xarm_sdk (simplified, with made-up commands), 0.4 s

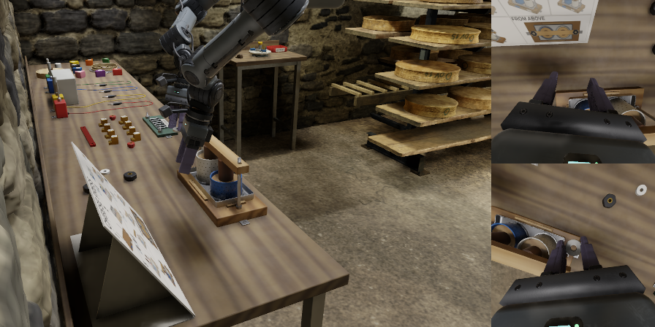R 381 -20 192, 22 21 -95, 68 -73 0, 30. L 386 260 184, 32 1 -95, 3 -100 0, 57. Base. Camera 458 1302 653, -20 -89 -41, -98 22 1
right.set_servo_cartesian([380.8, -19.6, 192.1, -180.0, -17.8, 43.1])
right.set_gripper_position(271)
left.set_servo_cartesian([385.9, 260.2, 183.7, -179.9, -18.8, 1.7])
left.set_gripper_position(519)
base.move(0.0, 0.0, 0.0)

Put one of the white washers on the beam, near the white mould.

right.set_servo_cartesian([308.0, -39.7, 224.1, -179.9, -17.5, 52.5])
right.set_gripper_position(0)
left.set_servo_cartesian([385.8, 260.2, 183.7, -179.8, -18.8, 1.7])
